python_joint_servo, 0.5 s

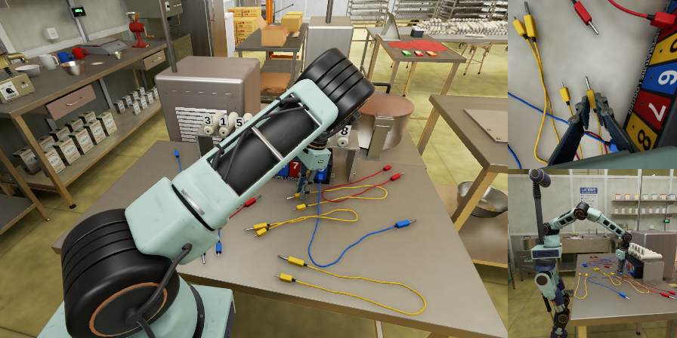R joints 48 65 38 73 -35 61 -124, 555 -234 872, -7 13 -99, 89 46 0, 14. Torso joints 425. Base. Camera -110 -181 1465, 79 13 -60, 14 -99 -3
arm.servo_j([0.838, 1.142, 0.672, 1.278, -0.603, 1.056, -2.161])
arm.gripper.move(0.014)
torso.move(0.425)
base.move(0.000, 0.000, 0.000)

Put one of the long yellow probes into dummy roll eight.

arm.servo_j([0.977, 0.897, 0.723, 1.518, -0.514, 1.061, -2.103])
arm.gripper.move(0.000)
